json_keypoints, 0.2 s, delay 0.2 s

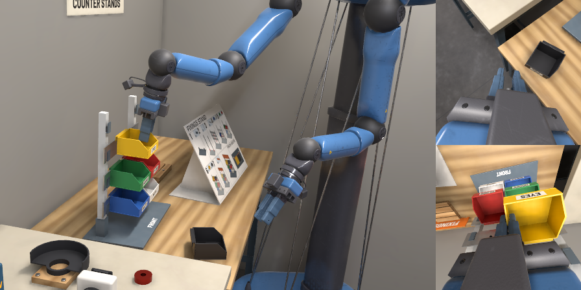R 700 -58 288, 13 -14 -98, 69 73 -1, 7. L 506 274 139, 67 9 -73, -3 -99 -15, 21. Base. Camera 1274 1125 695, -55 -78 -30, -83 55 8
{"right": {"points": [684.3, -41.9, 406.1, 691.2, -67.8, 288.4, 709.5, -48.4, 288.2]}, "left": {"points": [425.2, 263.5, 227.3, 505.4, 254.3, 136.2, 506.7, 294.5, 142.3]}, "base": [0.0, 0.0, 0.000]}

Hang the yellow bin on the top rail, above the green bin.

{"right": {"points": [696.8, -57.5, 401.7, 706.0, -80.2, 283.8, 719.7, -65.6, 283.8]}, "left": {"points": [425.2, 263.0, 227.4, 505.5, 253.9, 136.3, 506.7, 294.0, 142.5]}, "base": [0.0, -0.2, 0.000]}
